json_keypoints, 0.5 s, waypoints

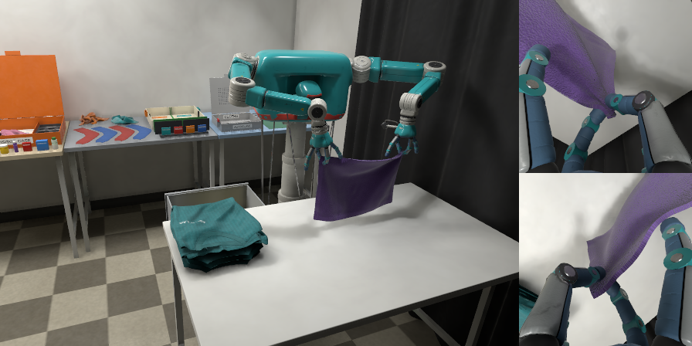R 453 -3 1090, -3 21 -98, 98 22 2, 0, tips 0 -9 120, 76 0 122, 0 4 119, -75 0 121. L 372 365 1091, 2 0 -100, -98 -21 -2, 1, tips 0 9 121, 76 0 121, 0 -5 119, -76 0 122. Base. Camera 1773 -472 1615, -91 15 -39, 15 99 3
{"right": {"points": [456.0, -28.3, 1207.7, 442.8, -5.3, 1090.2, 462.4, -0.9, 1090.6], "thumb": [0.0, -9.1, 120.3], "index": [75.5, 0.0, 121.8], "middle": [0.0, 3.8, 118.6], "ring": [-75.4, 0.0, 121.5]}, "left": {"points": [369.9, 364.9, 1211.4, 361.8, 363.0, 1091.3, 381.9, 367.3, 1091.6], "thumb": [0.0, 8.6, 120.5], "index": [75.5, 0.0, 121.5], "middle": [0.0, -5.4, 118.9], "ring": [-75.6, 0.0, 121.6]}, "base": [0.0, 0.0, 0.000]}

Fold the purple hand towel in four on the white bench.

{"right": {"points": [446.4, -31.5, 1174.7, 431.0, -8.3, 1057.5, 451.0, -3.9, 1057.6], "thumb": [0.0, 8.0, 108.8], "middle": [0.0, -18.0, 100.9]}, "left": {"points": [360.0, 362.5, 1179.3, 351.2, 360.4, 1059.2, 370.8, 364.5, 1059.3], "thumb": [0.0, -9.1, 108.2], "index": [75.2, 0.0, 121.7], "middle": [0.0, 16.7, 100.1], "ring": [-75.6, 0.0, 121.5]}, "base": [-1.0, 0.0, 0.000]}
